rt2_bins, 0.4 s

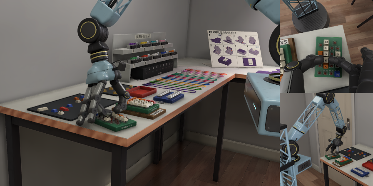R 581 -27 28, -33 19 -93, 51 86 -1, 10, tips 0 -19 158, 30 110 168, 0 15 160, -30 112 168. Camera 286 900 340, 21 -95 -24, -97 -23 4

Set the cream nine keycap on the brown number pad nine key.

0 128 128 128 128 128 128 233 128 126 129 128 128 128 128 131 129 128 126 130
